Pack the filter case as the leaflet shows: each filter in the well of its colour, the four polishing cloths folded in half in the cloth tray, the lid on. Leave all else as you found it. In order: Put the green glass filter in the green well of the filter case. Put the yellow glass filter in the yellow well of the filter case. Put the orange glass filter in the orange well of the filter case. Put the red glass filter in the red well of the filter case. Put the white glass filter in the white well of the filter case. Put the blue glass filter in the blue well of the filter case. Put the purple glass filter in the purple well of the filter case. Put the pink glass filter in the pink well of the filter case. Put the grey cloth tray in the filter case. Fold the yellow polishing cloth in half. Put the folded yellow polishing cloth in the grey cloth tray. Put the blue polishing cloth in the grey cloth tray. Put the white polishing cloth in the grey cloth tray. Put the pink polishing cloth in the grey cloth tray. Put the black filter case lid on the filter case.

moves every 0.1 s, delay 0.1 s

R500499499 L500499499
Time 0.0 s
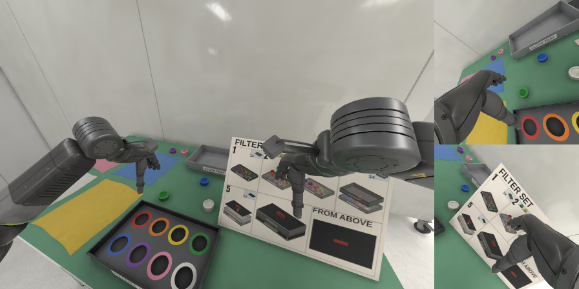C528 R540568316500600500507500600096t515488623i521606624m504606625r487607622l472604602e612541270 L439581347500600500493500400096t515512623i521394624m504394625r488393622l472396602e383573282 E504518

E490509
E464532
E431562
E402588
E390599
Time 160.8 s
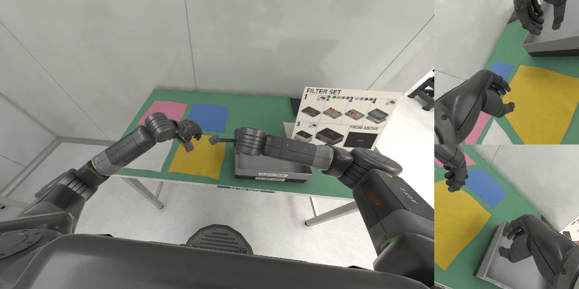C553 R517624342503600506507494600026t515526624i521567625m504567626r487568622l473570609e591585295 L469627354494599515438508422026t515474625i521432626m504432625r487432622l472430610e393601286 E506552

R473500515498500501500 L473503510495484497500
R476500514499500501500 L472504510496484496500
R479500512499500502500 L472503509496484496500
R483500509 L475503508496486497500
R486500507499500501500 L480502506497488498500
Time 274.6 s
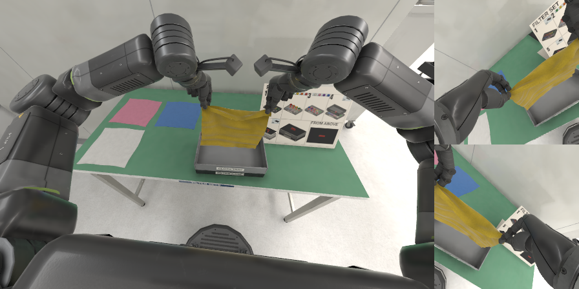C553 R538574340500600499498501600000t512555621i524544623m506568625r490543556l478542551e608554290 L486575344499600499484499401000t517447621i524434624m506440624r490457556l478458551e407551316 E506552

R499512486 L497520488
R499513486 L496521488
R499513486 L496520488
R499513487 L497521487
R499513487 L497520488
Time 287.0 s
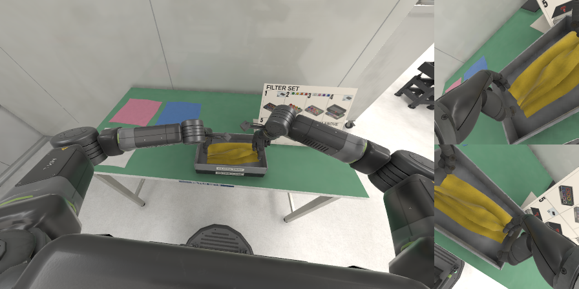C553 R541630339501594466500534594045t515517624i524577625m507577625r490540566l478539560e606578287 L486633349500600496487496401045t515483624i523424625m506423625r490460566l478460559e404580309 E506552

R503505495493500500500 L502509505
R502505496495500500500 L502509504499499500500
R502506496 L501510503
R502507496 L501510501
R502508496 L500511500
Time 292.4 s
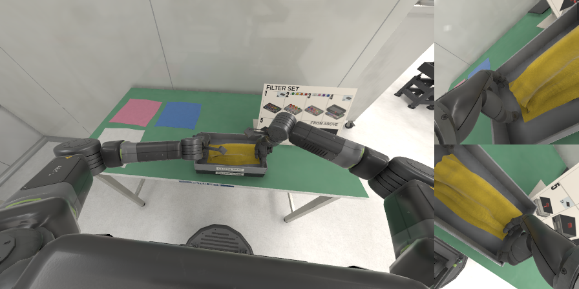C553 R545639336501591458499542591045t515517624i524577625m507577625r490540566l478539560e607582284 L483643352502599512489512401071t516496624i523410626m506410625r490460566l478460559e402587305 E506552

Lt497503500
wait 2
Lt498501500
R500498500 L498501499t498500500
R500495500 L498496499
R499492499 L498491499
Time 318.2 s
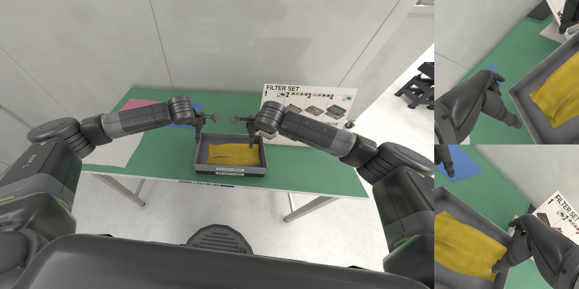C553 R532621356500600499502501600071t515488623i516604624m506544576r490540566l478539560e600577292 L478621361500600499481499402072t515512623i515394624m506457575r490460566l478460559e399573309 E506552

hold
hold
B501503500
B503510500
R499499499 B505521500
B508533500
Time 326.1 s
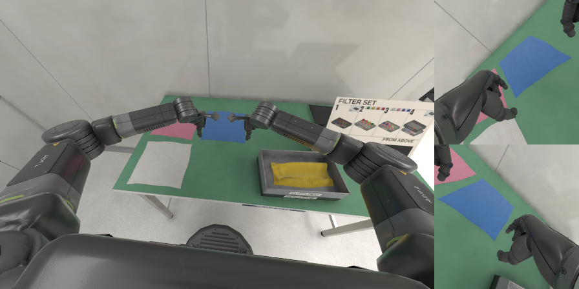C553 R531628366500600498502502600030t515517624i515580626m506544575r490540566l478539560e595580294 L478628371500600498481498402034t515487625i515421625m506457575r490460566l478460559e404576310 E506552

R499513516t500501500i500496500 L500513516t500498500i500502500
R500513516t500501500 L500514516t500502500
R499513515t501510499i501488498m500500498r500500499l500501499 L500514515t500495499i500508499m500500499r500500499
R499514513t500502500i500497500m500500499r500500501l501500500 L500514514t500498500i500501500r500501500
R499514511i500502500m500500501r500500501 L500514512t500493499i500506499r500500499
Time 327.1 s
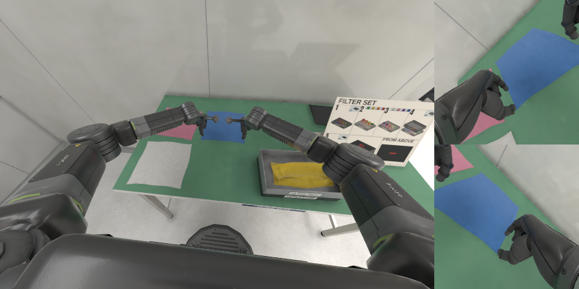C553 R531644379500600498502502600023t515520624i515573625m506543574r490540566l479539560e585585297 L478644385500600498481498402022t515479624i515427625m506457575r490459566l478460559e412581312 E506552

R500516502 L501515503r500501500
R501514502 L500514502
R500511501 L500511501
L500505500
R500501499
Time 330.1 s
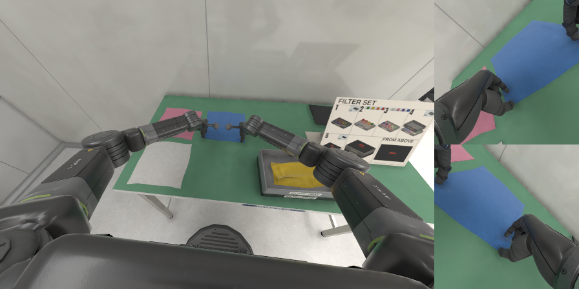C553 R531655382499600500502500600016t514525625i515568626m506543574r490540566l479539560e580590297 L479655388500600501481501402010t515469625i515432627m506457575r490460566l478460559e417587312 E506552

Ri501493500 Lt500494499
Rt501508499 Lt500494499
Rt500507499i500494500 Lt500494500
Rt500505500i501493500
Rt500504500i501493500 Lt500494498i500507499m500500499
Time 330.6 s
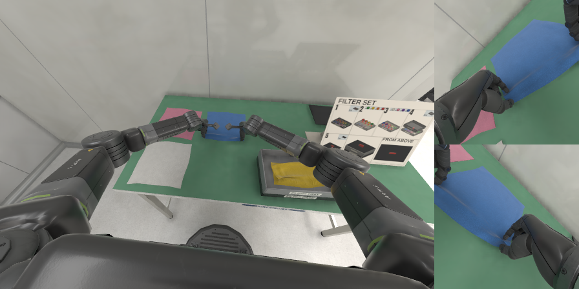C553 R531655382499600500502500600003t515534624i516560626m506543574r490540566l479539560e580590297 L479655388500600500481500402006t515466625i515433626m506457575r490460566l478460559e417587312 E506552

Rt500504500i501491499 Lt501484494i502516496m500500497r500499498l501500498
Rt500505500i501496499 Lt502477491i503522493r500500497
Rt500505500 Lt502481492i503518493m500500497r500500497l501500497
Rt499506500 Li503516494m500500497r500500497
Rt499506500i500497499 Lm500500497r500500497l500500498
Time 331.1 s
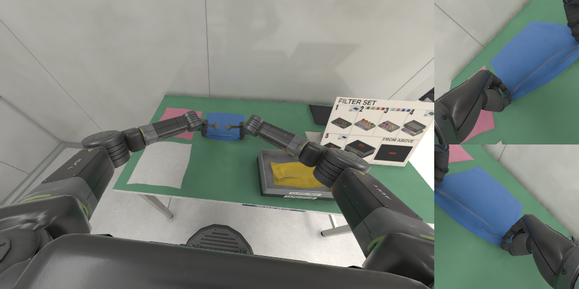C553 R531655382499600501502499600000t516540625i516557627m506543574r490540566l479539560e580590297 L479655387500600500481500402000t516457623i516442624m506457572r490460563l479460557e417587312 E506552

Lm500500497r500500497l500500498
Rt500506497i501489497 Lt501484493m500500497r500500497l500499498
Rt501515494i503479493m500500498r500500497l500500498 Lm500500497r500499497l500499498
Rt502523491i505472489m500500497l500500497 Lm500500497l500499498
Rt503525490i506471488m500500497r500500497 Lm500500497r500499498l500499498
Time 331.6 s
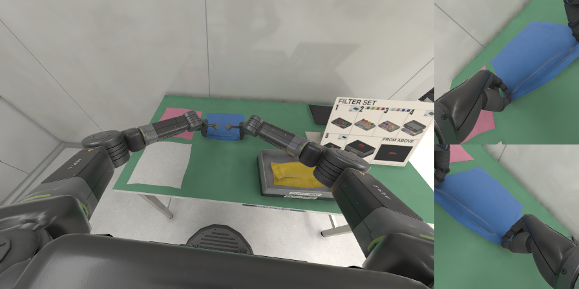C553 R531655382499600501502499600000t515542625i516557627m506543574r490540566l479539560e580590297 L479655388500600501481501402000t517456623i517442624m506456567r490460559l479460554e417587312 E506552

Ri505472488m500500497r500500497l501500497 Lr500499498l500499498
Rm500500497r500500497 Lm500499498
Rm500500497r500500497l501501498 Lr500499499
Rm500500497r500500497l500500498 Lm500499499r499498499
Rm500500497l500500498
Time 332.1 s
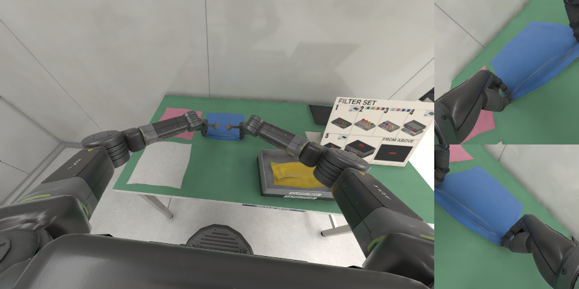C553 R531655382499600501502499600000t515542625i516556627m506544568r491540560l480539555e580590297 L479655388500600501481501402000t517456623i517442624m506456563r490458556l478458551e417587312 E506552

Rm500500497r500501497l500500498
Rm500500497
R500500498m500501498l500501499 L499499498
R500498498m500501498r499501499 L499497498
R500496498m500501499l500501499 L499495498
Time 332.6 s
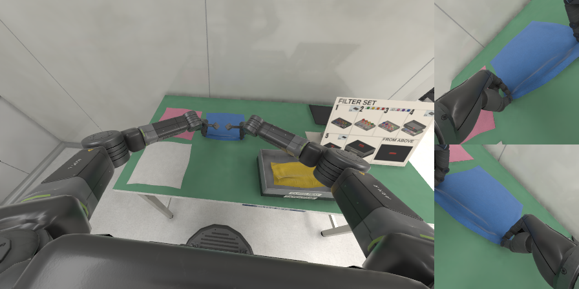C553 R531655382499600500502500600000t515542625i517556627m506544564r491541557l479540552e580590297 L479655388500600501481501402000t517456623i517441624m506455563r490457556l478458551e417587311 E506552

R500493498r499501499l500501499 L499493499
R501487500r500502499 L500487500
R501481501l500501500 L500480502
R501477502l500501500 L500477503
R502476503e503487505 L500477503e498487505
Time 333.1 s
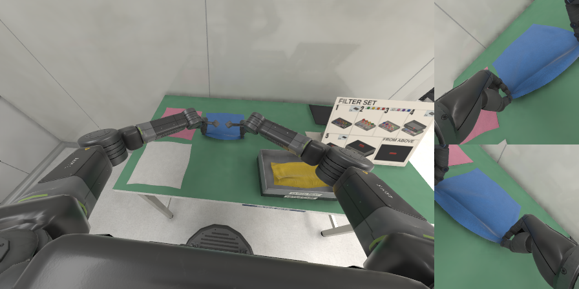C553 R531650382499600500502500600000t515542625i517556627m506545563r490543556l478541551e582588297 L478650388500600500481500402000t517456623i517442624m506455563r490457556l478458551e416585312 E506552

R502477503 L500477502
R502479502 L499478502
R501486501 L499486501
R500493500
L500498499
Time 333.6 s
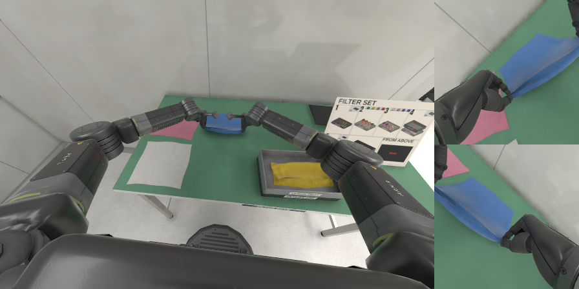C553 R531641384499600500502500600000t515542625i517556627m506545563r490543556l478542551e583583299 L478641389500600500481500402000t517456623i517442624m506455563r490457556l478458551e414580313 E506552

hold
hold
hold
R500494498 L500495499
R500489498 L500489498
R501479498 L500479498
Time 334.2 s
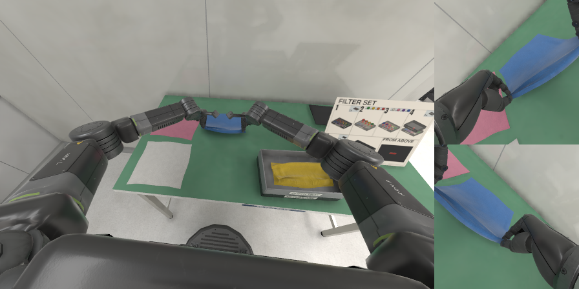C553 R531639384499600500502500600000t515542625i517556627m506545563r490543556l478542551e583583299 L478640389500600500481500402000t517456623i517442624m506455563r490457556l478458551e414579313 E506552

R501472498 L500471498
R500464497 L500464497
R500459497e506480505 L500459497
R500457497 L500457497e495479504
R500457496 L500457497e496478504
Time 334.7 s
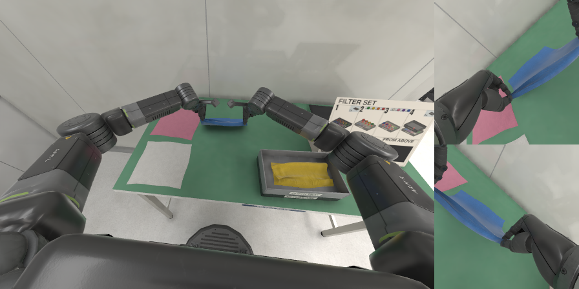C553 R531624383499600500502500600000t515542625i517556627m506545563r490543556l478542551e586577300 L478624388500600500481500402000t517456623i517442624m506455563r490457556l478458551e411574314 E506552

R501456494 L500456495
R501457492 L501457492
R501457489 L501457489
R501458486 L501458485
R502457482 L502458481
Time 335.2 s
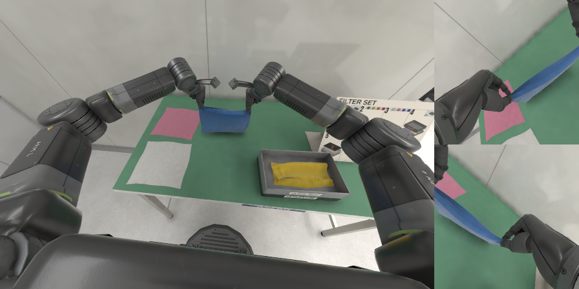C553 R531605380499600500502500600000t516542625i517556627m506545563r490543556l478542551e589568301 L478605386500600500481500402000t517456623i517442624m506455563r490457556l478458551e409564315 E506552

R503458478 L502458477e495479500
R503461474 L503461472
R504463470e514481494 L503462469
R504468466 L503467465
R504472464 L503472462
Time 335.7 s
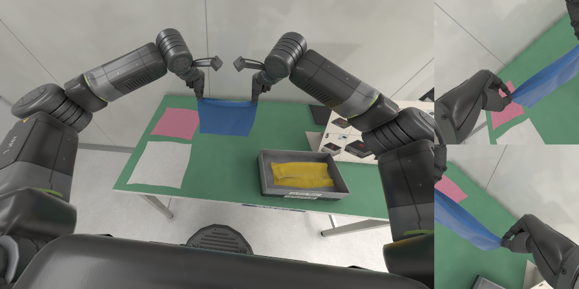C553 R533583368499600501502499600000t516542625i517556627m506545563r490543556l478542551e595559300 L479583373500600501481501402000t517456623i517442624m506455563r490457556l478458551e405555315 E506552

R504479462499499499500 L504479460
R504485461 L504485459500499501500
R504492460500498500500 L503492459
R504497459500498500500 L503496458499498500500e497494498
R504499462 L503499461e496495498
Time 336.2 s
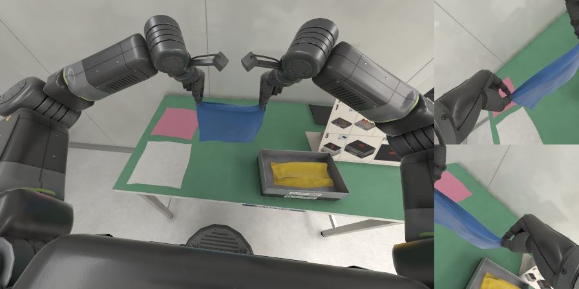C553 R535575349500600501500499600000t516542625i517556627m506545563r490543556l478542551e602555295 L481576353500600501482501402000t517456623i517442624m506455563r490457556l478458551e403551314 E506552

R503499468499499499500 L503499466
R502499477 L502500475
R500500485499499500500 L501499484500499500500
R500500492
L500499497
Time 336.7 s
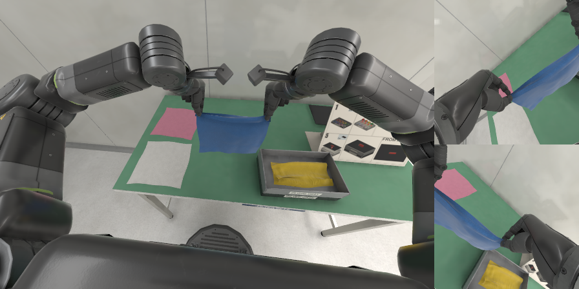C553 R536576337500600500499500600000t516542625i517556627m506545563r490543556l478542551e607556292 L482576340500600501484501401000t517456623i517442624m506455563r490457556l478458551e402549313 E506552

hold
hold
hold
hold
hold
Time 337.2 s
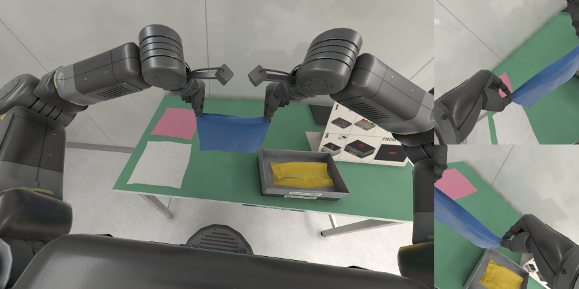C553 R536576336500600500498500600000t516542625i517556627m506545563r490543556l478542551e607556291 L482576340500600500484500401000t517456623i517442624m506455563r490457556l478458551e402549313 E506552

B500498500
B498492500
B496483500
B493472500
B491461500
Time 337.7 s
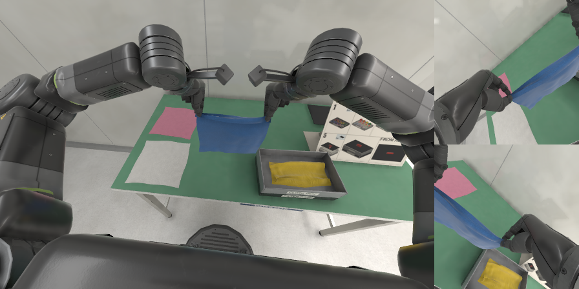C553 R536576336501600500498500600000t516542625i517556627m506545563r490543556l478542551e608556291 L483576340501600500484500401000t517456623i517442624m506455563r490457556l478458551e403549313 E506552

B489452499
R504499498 L504498498500500501500 B488446499
B486440499
B486437500
B486436500
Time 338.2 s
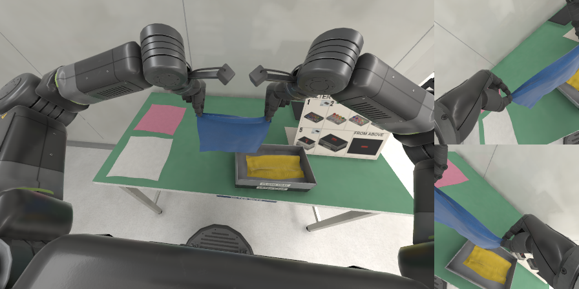C553 R536576336500600500498500600000t516542625i517556627m506545563r490543556l478542551e605556292 L483576340500600500484500401000t517456623i517442624m506455563r490457556l478458551e400549315 E506552

B486437499
B486439499
B487444499
B488449500
B490458499
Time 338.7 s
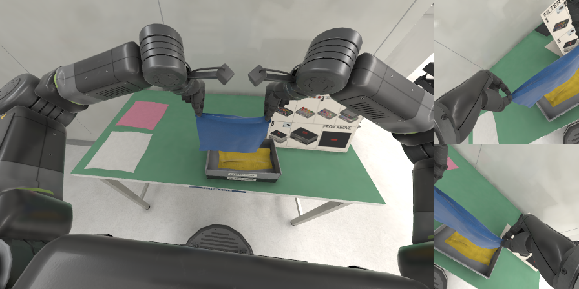C553 R535576336500600500498500600000t516542625i517556627m506545563r490543556l478542551e604556292 L482575340499600500484500401000t517456623i517442624m506455563r490457556l478458551e399549315 E506552

B492466500
B494476500
L496500500 B497487500
hold
hold
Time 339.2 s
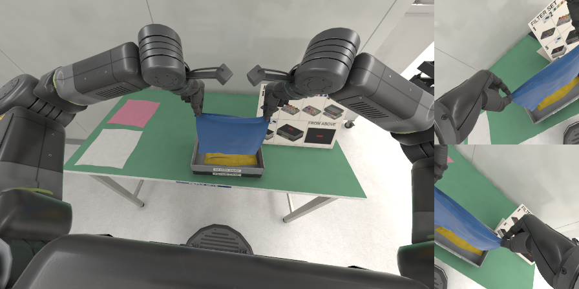C553 R535576337500600500498500600000t516542625i517556627m506545563r490543556l478542551e605556292 L481575340499600500484500401000t517456623i517442624m506455563r490457556l478458551e400549314 E506552

hold
hold
hold
hold
hold
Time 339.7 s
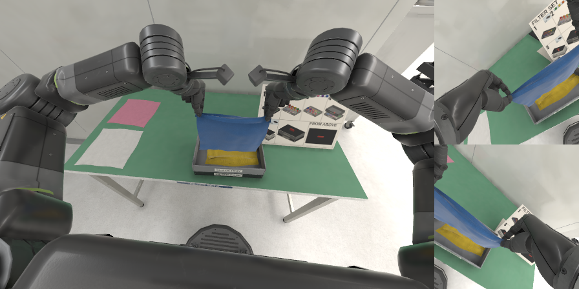C553 R536576336500600500498500600000t516542625i517556627m506545563r490543556l478542551e607556291 L482576340500600500484500401000t517456623i517442624m506455563r490457556l478458551e402549313 E506552

hold
hold
hold
hold
hold
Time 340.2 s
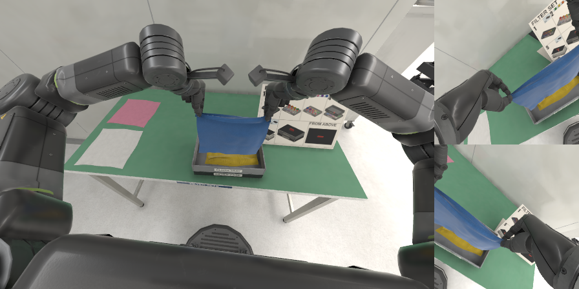C553 R536576336500600500498500600000t516542625i517556627m506545563r490543556l478542551e607556291 L482576340500600500484500401000t517456623i517442624m506455563r490457556l478458551e402549313 E506552

hold
hold
hold
hold
hold
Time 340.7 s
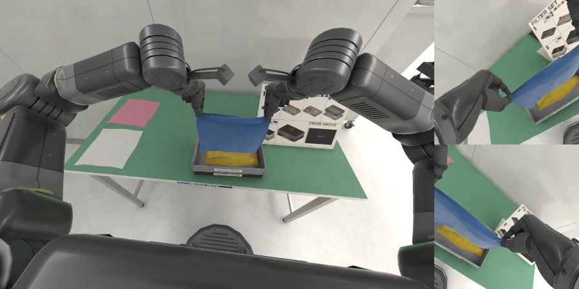C553 R536576336500600500498500600000t516542625i517556627m506545563r490543556l478542551e607556291 L482576340500600500484500401000t517456623i517442624m506455563r490457556l478458551e402549313 E506552

hold
hold
hold
hold
hold
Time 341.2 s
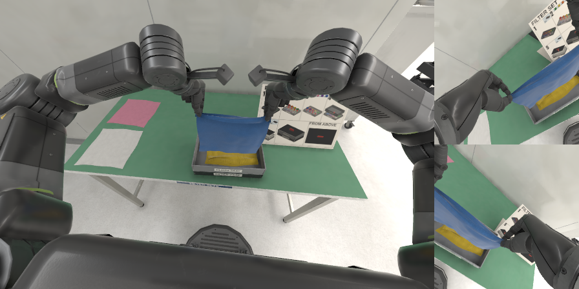C553 R536576336500600500498500600000t516542625i517556627m506545563r490543556l478542551e607556291 L482576340500600500484500401000t517456623i517442624m506455563r490457556l478458551e402549313 E506552

hold
hold
hold
hold
hold
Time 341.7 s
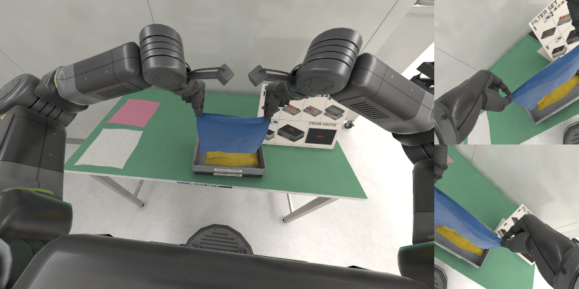C553 R536576336500600500498500600000t516542625i517556627m506545563r490543556l478542551e607556291 L482576340500600500484500401000t517456623i517442624m506455563r490457556l478458551e402549313 E506552

hold
hold
hold
hold
hold
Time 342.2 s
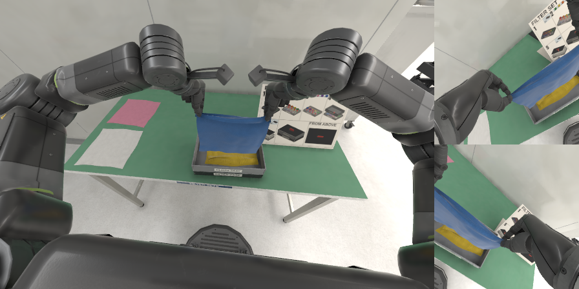C553 R536576336500600500498500600000t516542625i517556627m506545563r490543556l478542551e607556291 L482576340500600500484500401000t517456623i517442624m506455563r490457556l478458551e402549313 E506552

hold
R500502498 L500503498
R500507497 L499508497
R500513496500499500500 L499515496500499500500
R500516495 L499519496
R500517495500499500500 L499521495500499500500
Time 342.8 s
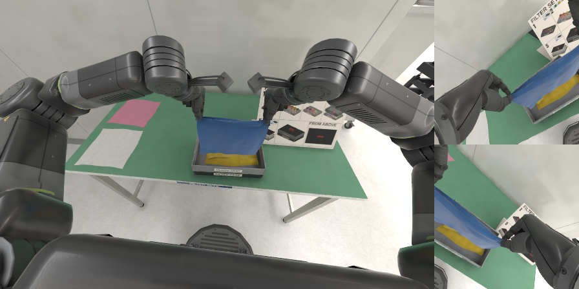C553 R536579336500600500498500600000t516542625i517556627m506545563r490543556l478542551e608557290 L482580339500600500485500401000t517456623i517442624m506455563r490457556l478458551e402551313 E506552

R500517496 L499520496
R500516498 L499518498
R500516500 L499516500
R500514503 L499515504
R500514507 L500514507
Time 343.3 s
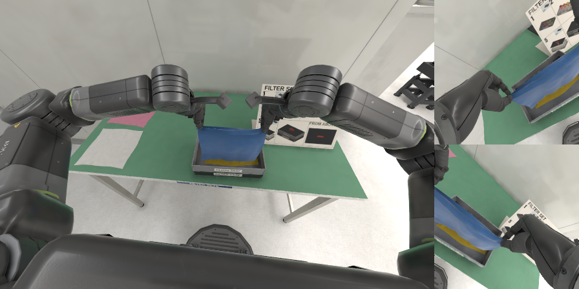C553 R536588335500600500497500600000t516542625i517556627m506545563r490543556l478542551e609562289 L482590339500600500485500401000t517456623i517442624m506455563r490457556l478458551e401556313 E506552

R501512512 L500512511
R501511515 L501511514
R501511516 L501512516
R501513517 L501513516
R501515517 L500514516
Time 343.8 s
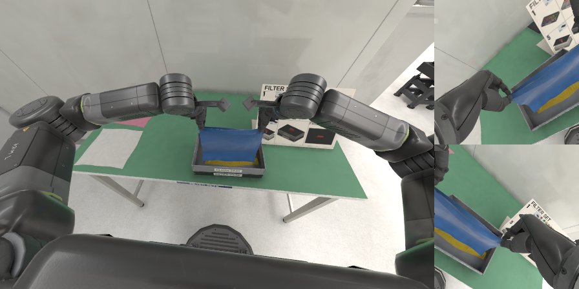C553 R536595342500600500497500600000t516542625i517556627m506545563r490543556l478542551e608566289 L482597346499600500485500401000t517456623i517442624m506455563r490457556l478458551e401560312 E506552

R501516517 L500516516e501504500
R501516517 L500517516
R501516517 L500516516
R501517517 L501516516
R501517517e496504502 L501517516
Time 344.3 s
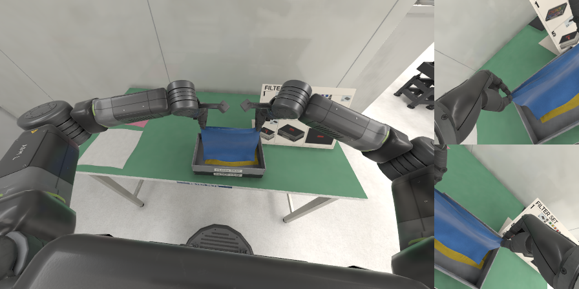C553 R537603351500600499497501600000t516542625i517556627m506545563r490543556l478542551e606570289 L483605354500600500485500401000t517456623i517442624m506455563r490457556l478458551e402563312 E506552

R501517517 L501517516
R501516517 L500517516
R501517516 L500517517
R502517517 L501517517
R501516517 L501516516
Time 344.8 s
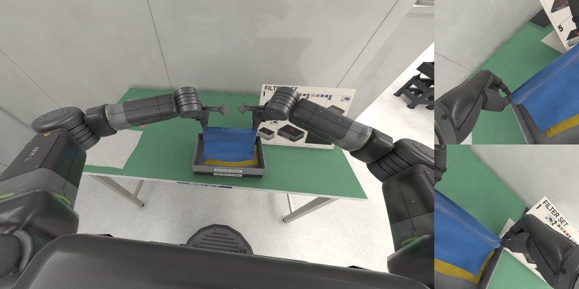C553 R537612360500600499497501600000t516542625i517556627m506545563r490543556l478542551e603573291 L483614363500600500485500401000t517456623i517442624m506455563r490457556l478458551e404568313 E506552

R501516516 L501516515
R501512513 L500512512
R501508509 L500508508
R501503504 L500503503
hold
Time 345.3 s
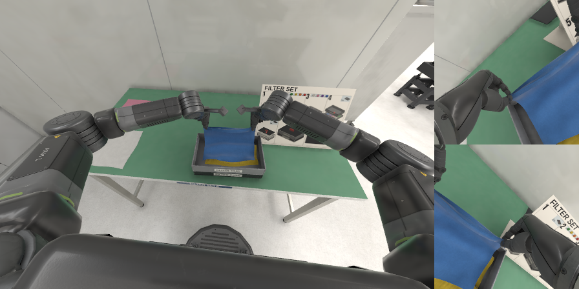C553 R537619367500600499497501600000t516542625i517556627m506545563r490543556l478542551e600576292 L484621369500600500485500401000t517456623i517442624m506455563r490457556l478458551e407571313 E506552

L500499499
hold
R500499499
hold
R500500498
R500502495 L500501495
R500505490 L500504491
R501508485 L499508485
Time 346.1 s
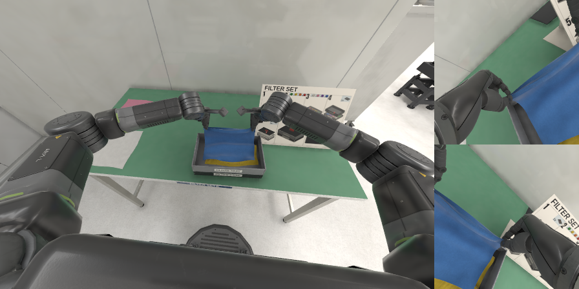C553 R537620366500600500497500600000t516542625i517556627m506545563r490543556l478542551e600577292 L484622369500600500486500401000t517456623i517442624m506455563r490457556l478458551e407571313 E506552

R501511481500499500500 L499510481500499499500
R500513479 L500512479
R500513479 L499512479e495505496
R500513479 L499512479
R500512478e509504490 L499511479
